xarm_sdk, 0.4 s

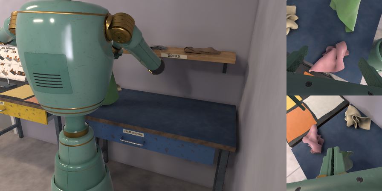R 439 -26 1074, 39 51 -76, 80 -60 0, 3. L 433 222 989, 6 -63 -78, -100 -9 -1, 110. Base. Camera -892 -528 1390, 91 18 -36, 20 -98 2
right.set_servo_cartesian([439.3, -26.0, 1074.1, 179.9, -40.1, 53.0])
right.set_gripper_position(20)
left.set_servo_cartesian([433.3, 222.2, 989.0, -179.6, -39.0, -85.2])
left.set_gripper_position(849)
base.move(0.0, 0.0, 0.0)

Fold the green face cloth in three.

right.set_servo_cartesian([428.1, -29.2, 1121.0, 180.1, -41.5, 60.8])
right.set_gripper_position(3)
left.set_servo_cartesian([429.8, 232.6, 987.4, -179.5, -43.4, -84.2])
left.set_gripper_position(850)
base.move(0.3, 0.2, 0.0)
